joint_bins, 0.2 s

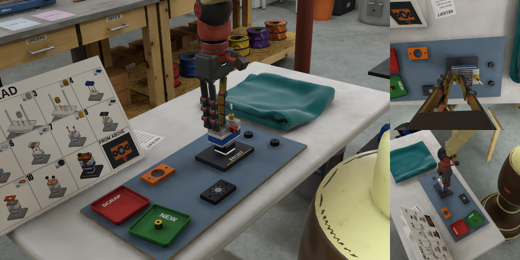R joints 27 27 31 87 1 35 -21, 555 -269 130, 0 1 -100, -12 -99 -1, 26. Torso joints 247. Camera 4 551 631, 53 -70 -47, -81 -58 -6

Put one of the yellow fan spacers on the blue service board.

128 128 128 128 128 128 128 17 128
